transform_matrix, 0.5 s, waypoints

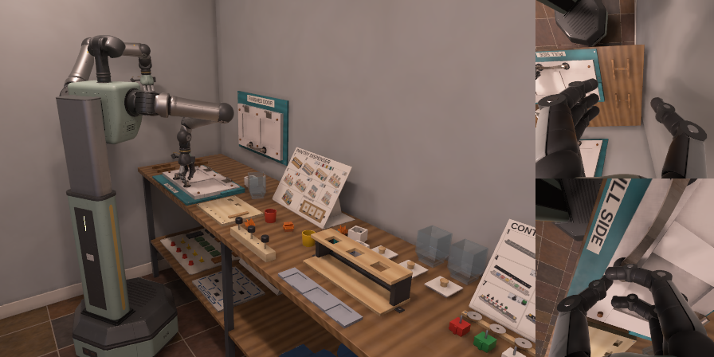R 321 -241 897, 0 1 -100, 100 1 0, 33, tips 0 -26 145, 23 -13 126, 0 25 147, -23 -13 126. L 578 191 1272, -1 0 -100, 63 77 -1, 76, tips 0 48 145, 23 -46 147, 0 -46 146, -23 -46 147. Base. Camera -1442 -1523 1619, 86 39 -32, 41 -91 0
right matrix: -0.010 1.000 0.003 0.321 1.000 0.010 0.009 -0.241 0.009 0.003 -1.000 0.897; gripper: 0.033; thumb: 0.000 -0.026 0.145; index: 0.023 -0.013 0.126; middle: 0.000 0.025 0.147; ring: -0.023 -0.013 0.126
left matrix: -0.774 0.633 -0.013 0.578 0.633 0.774 -0.001 0.191 0.009 -0.009 -1.000 1.272; gripper: 0.076; thumb: 0.000 0.048 0.145; index: 0.023 -0.046 0.147; middle: 0.000 -0.046 0.146; ring: -0.023 -0.046 0.147
base: 0.000 0.000 0.000

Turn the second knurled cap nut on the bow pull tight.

right matrix: -0.849 0.529 0.001 0.320 0.528 0.849 0.007 -0.241 0.003 0.007 -1.000 0.898; gripper: 0.035
left matrix: -0.775 0.632 -0.009 0.578 0.632 0.775 -0.004 0.191 0.004 -0.009 -1.000 1.272; gripper: 0.077; thumb: 0.000 0.048 0.144
base: -0.001 0.000 0.000
